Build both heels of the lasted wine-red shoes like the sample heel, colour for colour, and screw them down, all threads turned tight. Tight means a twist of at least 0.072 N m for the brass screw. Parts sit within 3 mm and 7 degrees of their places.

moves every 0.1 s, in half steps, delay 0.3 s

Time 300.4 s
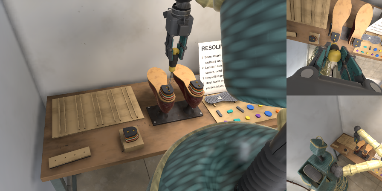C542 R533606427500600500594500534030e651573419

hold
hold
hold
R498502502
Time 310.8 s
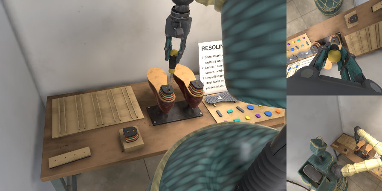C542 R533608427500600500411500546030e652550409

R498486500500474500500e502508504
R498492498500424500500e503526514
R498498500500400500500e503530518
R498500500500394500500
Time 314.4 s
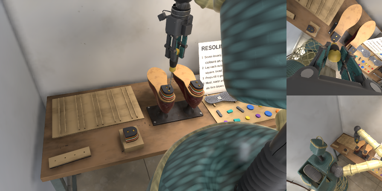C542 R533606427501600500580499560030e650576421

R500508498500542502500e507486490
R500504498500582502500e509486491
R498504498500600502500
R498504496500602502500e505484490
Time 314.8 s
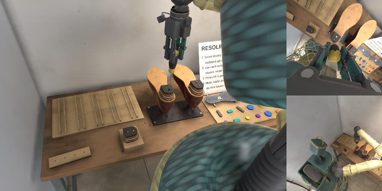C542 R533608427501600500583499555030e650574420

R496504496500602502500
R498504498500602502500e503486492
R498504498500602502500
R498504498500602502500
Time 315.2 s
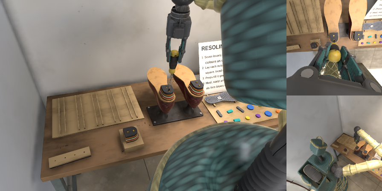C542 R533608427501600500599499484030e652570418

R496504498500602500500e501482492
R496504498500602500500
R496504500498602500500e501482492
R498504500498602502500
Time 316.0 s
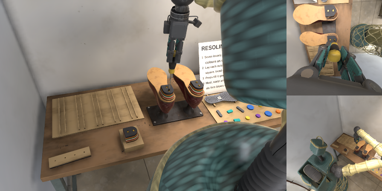C542 R532608427500600501486501401030e652560414

R496504500498600502500e497480490
R498504500498588502500
R498504498498562504500
R498504498498544504500e504496494
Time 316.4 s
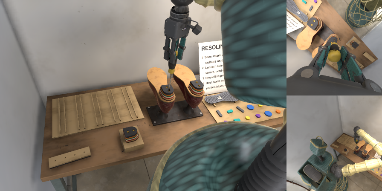C542 R532608427500600502420501440030e652554411

R498504500498536502500
R498504502500534502500
R498504500500534502500
R498504500500540502500e504496496
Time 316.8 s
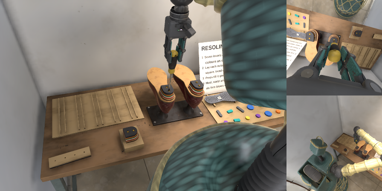C542 R532608427501600501402501481030e651550409

R500504500500566502500
R500504500500592502500e503480486
R500504500502602502500
R500504500500602502500e497472482
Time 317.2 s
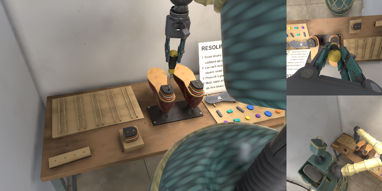C542 R532608427501600501401501513030e651548408

R498496500500570500500
R500486500500524500500
R498486500500470500500e504512506
R498492498500422500500e505530518
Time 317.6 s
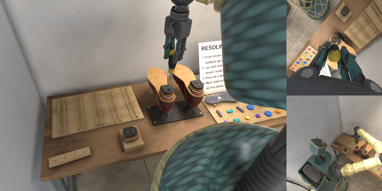C542 R532608427500600501435500576030e651542404

R498500500500398500500e505532520
R498500500498394500500
R498498498498394500500e505532518
R498498496500394500500
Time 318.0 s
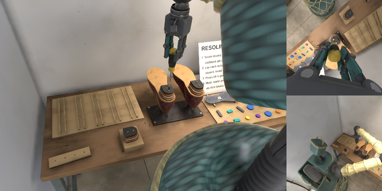C542 R532606427500600501413500550030e651543405

R498502498500396500500e503532516
R498500498500398500500
R500500498500398500500e503532516
R500498498500398500500
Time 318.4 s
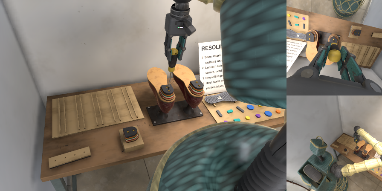C542 R532606427500600501404500471030e652550408

R500500498500400500500e501524512
R498500498500398500500
R498500498498398500500e499526514
R500498498500400500500
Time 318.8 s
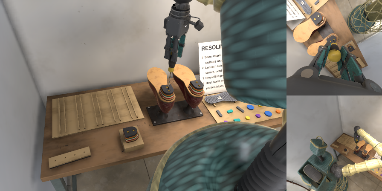C542 R532606427499600500453500412030e652556412

R502500500500400500500e499526512
R502500498500400500500
R500500500500398500500e499522510
R498500500500398500500
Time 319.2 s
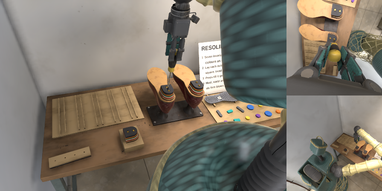C542 R532606427499600500528500404030e652562414

R500500498500398498500e495522512
R500498498500398498500
R500500500500398500500e493524512
R500500500498400500500
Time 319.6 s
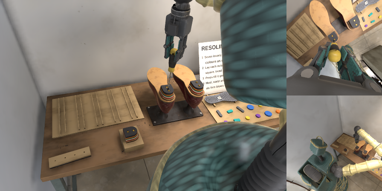C542 R533606427500600499587500451030e652566417

R500500502498398500500
R498498502500402500500e495520510
R498498498500438500500
R498500498500478500500
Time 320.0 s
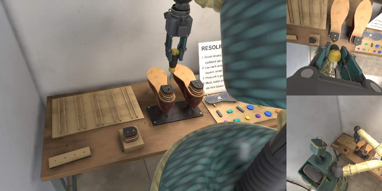C542 R533606427500600499596500527030e651571419

hold
hold
R502502502
R502504506
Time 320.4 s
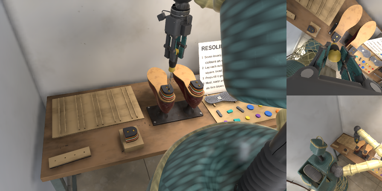C542 R533606427500600500580500561030e650574420

R502510504
R500514500500506500500
R500508498500542500500
R500504498500582500500e504490494
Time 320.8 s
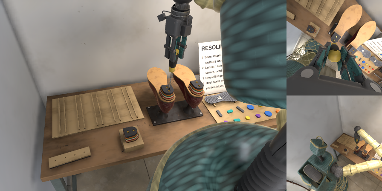C542 R533607428500600500580500560030e651574420

R500504498500600500500
R500504498500602500500e505486492
R500504496500602500500
R500504496500602500500
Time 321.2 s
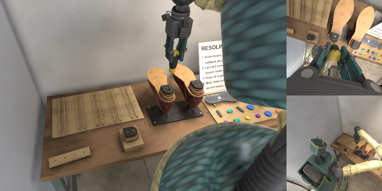C542 R534608428500600500597500523030e652573419

R500504496500602500500e507484490
R498504496500602500500
R496504498500604500500e503482492
R496504498500602500500
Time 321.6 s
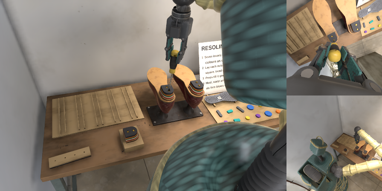C542 R534608427500600500586500448030e653569417

R496504498500602500500e501482492
R496504498500602500500
R496504500500604502500e501480490
R496504500500604502500
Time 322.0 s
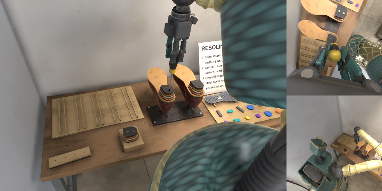C542 R533608427500600500525500403030e653564415

R496504500500602500500e501480490
R496504500500584500500
R498504500500558502500
R500504500500542502500
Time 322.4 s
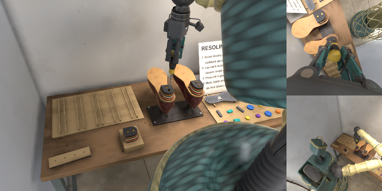C542 R533608427500600500449500414030e653559413

R498504500500534502500
R498504500500534500500e500498500
R498504500500534500500
R498504500500542502500
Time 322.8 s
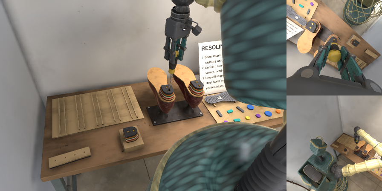C542 R533608427500600500418500443030e653555411

R498504502500568502500e501486492
R498504502500594500500
R498504502500604500500e499474484
R500504500502606500500e501476484
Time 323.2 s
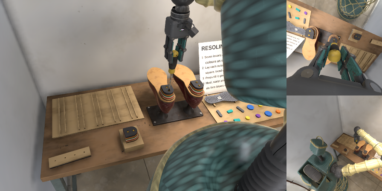C542 R533608427500600500404500471030e652553410

R502504500502606500500
R502504500500606500500e499470482
R500502500500572500500
R500498500500528498500
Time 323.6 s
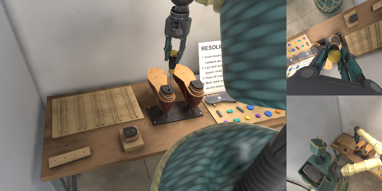C542 R533608427500600500412500547030e652548407

R500494500
R500492498
R500490498
R498490500500496500500
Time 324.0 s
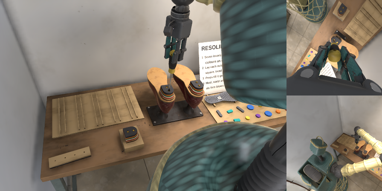C542 R533608428500600500440500580030e651543404

R498494500500462500500e503514508
R498498500500420500500
R498500500500400500500e505532518
R496498498500396500500
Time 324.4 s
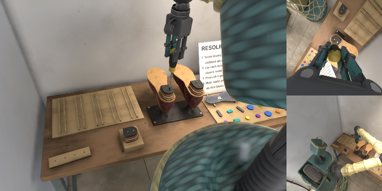C542 R533606427501600500435500576030e651542404

R498500498500396500500e505532518
R498500498498398500500
R498500498498400500500e503530516
R498500498500400500500
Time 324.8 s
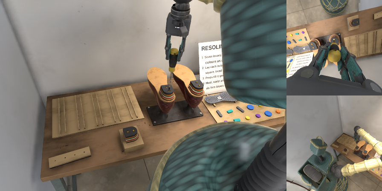C542 R533606427500600501401500511030e652548407

R498500498500398500500e501528514
R498498498500398500500
R500500498500398500500e501526512
R500500498500400500500
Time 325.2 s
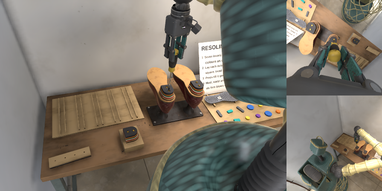C542 R533606427499600500421500438030e653555411

R500500498500398500500e499526512
R500500498500398500500
R500500498500398500500e497524512
R500498498500398498500
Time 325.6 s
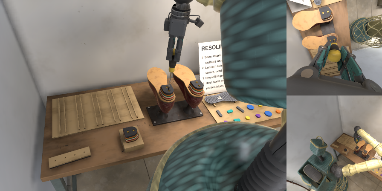C542 R533606427499600500487500401030e653560414

R500500498498400498500e495522512
R500500498498400500500
R500500500500398500500e497526512
R500498500500398500500
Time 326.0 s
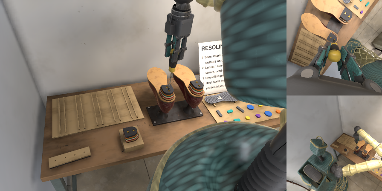C542 R533606427500600500561500421030e652565416

R500500500500398500500
R500500500500398500500e497520508
R500500500500400500500
R500500500498402500500e495520510
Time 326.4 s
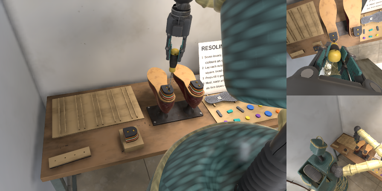C542 R533606427500600499599500486030e652570418

R500498500498432500500
R498498500500474500500
hold
hold
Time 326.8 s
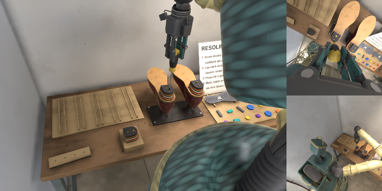C542 R533606427500600499583500556030e651574420

R500502500
R500506502
R500510502
R498512500500508500500
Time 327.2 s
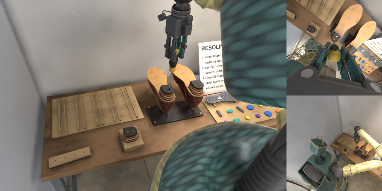C542 R533606427500600500579500561030e651575420

R498508498500542500500e502500498
R498504498500578500500e500492496
R500504498500596500500
R500504498500600500500e507482490
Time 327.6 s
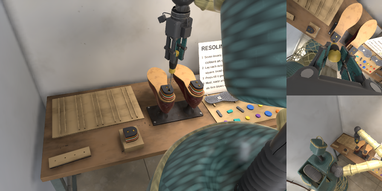C542 R533608427500600499583500555030e651575420

R498504498500598500500
R498504498500594500500e502488494
R498504498500572500500
R498504498500546500500
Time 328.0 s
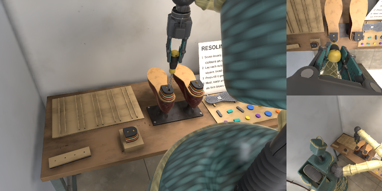C542 R534608427500600499599500487030e652572419

R498504498500536500500
R498504498500534500500
R498504500500534500500
R498504500500536500500e504498498
